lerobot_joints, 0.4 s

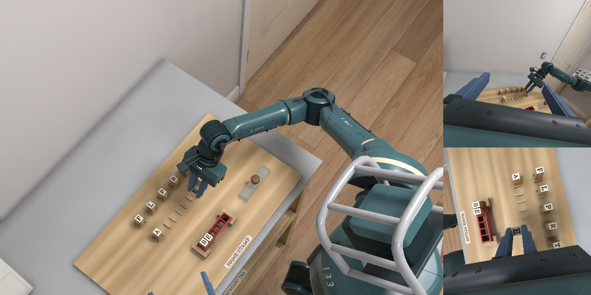R joints 57 43 -58 99 -102 80 -26, 498 -145 102, 12 38 -92, 95 -30 0, 19. L joints 8 24 16 139 -102 67 -13, 412 167 314, 64 -76 -7, -75 -65 10, 110. Torso joints 385. Base. Camera 224 457 1628, 15 -44 -89, -94 -34 1
{"right_j1.pos": 57.5, "right_j2.pos": 42.8, "right_j3.pos": -57.7, "right_j4.pos": 98.6, "right_j5.pos": -102.1, "right_j6.pos": 80.2, "right_j7.pos": -25.6, "right_grip.pos": 17, "left_j1.pos": 7.6, "left_j2.pos": 23.9, "left_j3.pos": 15.8, "left_j4.pos": 139.4, "left_j5.pos": -102.1, "left_j6.pos": 67.2, "left_j7.pos": -13.2, "left_grip.pos": 100, "t1.pos": 385.4, "forward.pos": 0.0, "left.pos": 0.0, "turn_left.pos": 0.0}

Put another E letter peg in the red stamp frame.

{"right_j1.pos": 55.5, "right_j2.pos": 40.9, "right_j3.pos": -60.2, "right_j4.pos": 110.9, "right_j5.pos": -107.4, "right_j6.pos": 80.5, "right_j7.pos": -12.0, "right_grip.pos": 0, "left_j1.pos": 7.6, "left_j2.pos": 23.9, "left_j3.pos": 15.8, "left_j4.pos": 139.4, "left_j5.pos": -102.1, "left_j6.pos": 67.2, "left_j7.pos": -13.2, "left_grip.pos": 100, "t1.pos": 385.4, "forward.pos": -0.1, "left.pos": 0.0, "turn_left.pos": 0.0}
